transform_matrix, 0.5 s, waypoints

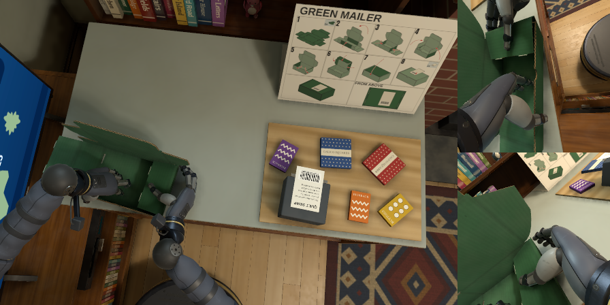R 582 64 222, 65 63 -44, 63 -76 -15, 85, tips 15 -4 124, 21 96 125, 4 96 125, -13 96 121, -28 97 106. L 511 248 202, -16 39 -90, -37 82 43, 87, tips 21 -12 125, 21 -104 125, 3 -122 118, -12 -107 122, -28 -103 103. Base. Camera 431 -125 1214, 24 3 -97, 12 -99 0
right matrix: 0.425 0.635 0.646 0.582 0.182 -0.758 0.626 0.064 0.887 -0.148 -0.438 0.222; gripper: 0.085; thumb: 0.015 -0.004 0.124; index: 0.021 0.096 0.125; middle: 0.004 0.096 0.125; ring: -0.013 0.096 0.121; little: -0.028 0.097 0.106
left matrix: -0.913 -0.375 -0.159 0.511 -0.407 0.824 0.395 0.248 -0.017 0.425 -0.905 0.202; gripper: 0.087; thumb: 0.021 -0.012 0.125; index: 0.021 -0.104 0.125; middle: 0.003 -0.122 0.118; ring: -0.012 -0.107 0.122; little: -0.028 -0.103 0.103
base: 0.000 0.000 0.000

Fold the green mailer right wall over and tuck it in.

right matrix: 0.429 0.583 0.689 0.583 0.180 -0.803 0.568 0.062 0.885 -0.119 -0.450 0.218; gripper: 0.069; thumb: 0.011 0.002 0.124; ring: -0.013 0.095 0.121
left matrix: -0.916 -0.340 -0.212 0.507 -0.400 0.797 0.452 0.254 0.015 0.499 -0.866 0.184; gripper: 0.085; thumb: 0.019 -0.014 0.125; middle: 0.006 -0.123 0.121
